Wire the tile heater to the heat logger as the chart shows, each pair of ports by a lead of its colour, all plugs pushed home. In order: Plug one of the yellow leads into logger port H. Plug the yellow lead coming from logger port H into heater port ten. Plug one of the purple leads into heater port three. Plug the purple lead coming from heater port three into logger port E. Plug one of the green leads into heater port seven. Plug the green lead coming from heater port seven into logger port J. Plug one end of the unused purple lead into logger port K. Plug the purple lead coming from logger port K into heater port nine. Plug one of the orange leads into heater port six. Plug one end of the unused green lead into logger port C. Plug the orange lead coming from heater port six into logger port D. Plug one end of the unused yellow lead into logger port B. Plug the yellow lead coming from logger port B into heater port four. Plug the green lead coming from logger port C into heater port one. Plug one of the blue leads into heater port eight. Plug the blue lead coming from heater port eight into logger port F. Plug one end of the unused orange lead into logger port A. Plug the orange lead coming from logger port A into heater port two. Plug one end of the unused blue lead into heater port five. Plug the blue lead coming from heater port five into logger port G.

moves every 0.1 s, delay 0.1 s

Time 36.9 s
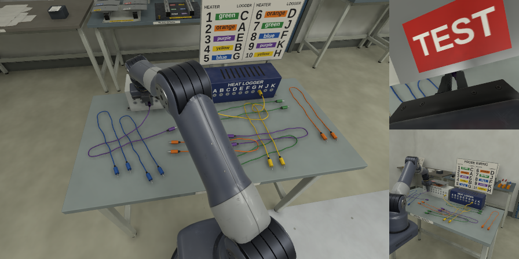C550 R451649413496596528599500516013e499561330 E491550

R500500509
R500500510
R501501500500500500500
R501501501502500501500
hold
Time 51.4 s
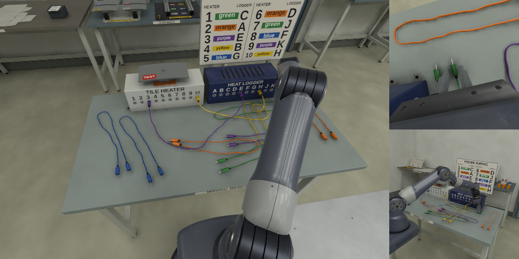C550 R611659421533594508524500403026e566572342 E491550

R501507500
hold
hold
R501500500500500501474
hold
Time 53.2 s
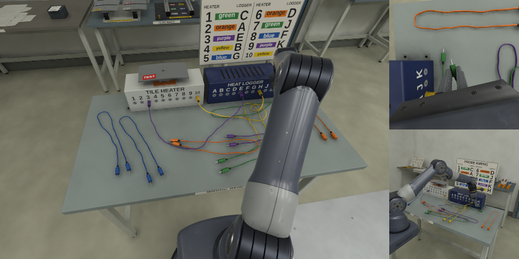C550 R598645420530594516546501411013e561561337 E491550

R437496495499480501500
R436498495500479501500
R436498495500479501500
R436498494500480501500
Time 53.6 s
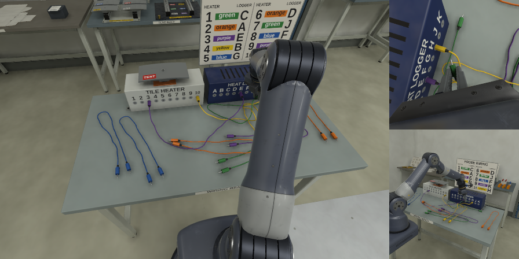C550 R570643418523594524571500430013e549550330 E491550

R436498494500480501500
R435497494500479501500
R436497494499480500500
R436498494499480501500
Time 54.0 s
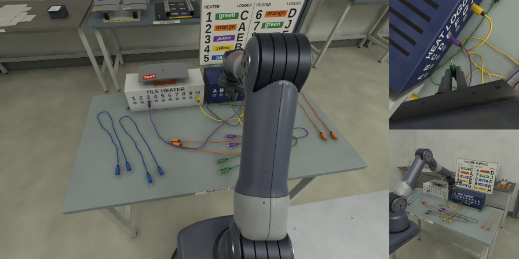C550 R544641416516594530588500452013e538545325 E491550

R436497495500480501500
R436497494500479501500
R435498493500479501500
R436498494500480501500
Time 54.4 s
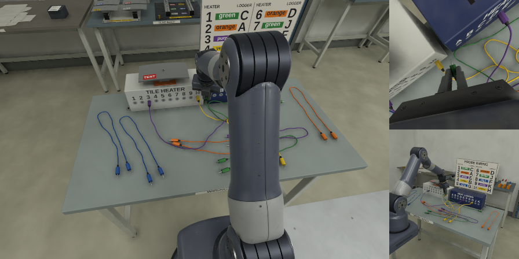C550 R515640414506594532598500481013e528543322 E491550

R438499494500480501500
R448510497500483501500
R461521500500487500500
R479523503500493500500
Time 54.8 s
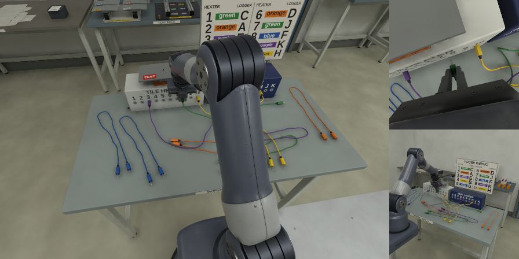C550 R486642412496594533599500512013e519545322 E491550

R494520503
R501511501500500501500
hold
hold
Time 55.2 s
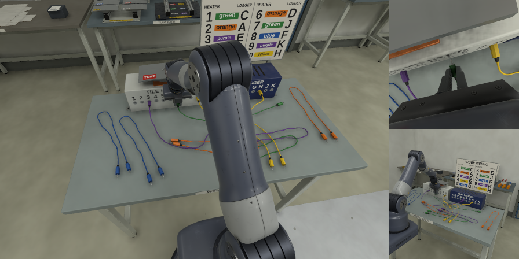C550 R483649413494595532599500516013e516550326 E491550

hold
hold
R501500501
R502500503
R502500504
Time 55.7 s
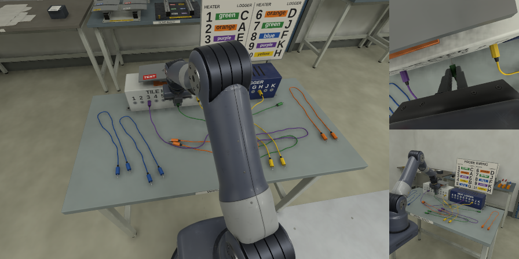C550 R483649413494595532599500516013e516550326 E491550

R501500504
R500501504
R501501505
R500501506
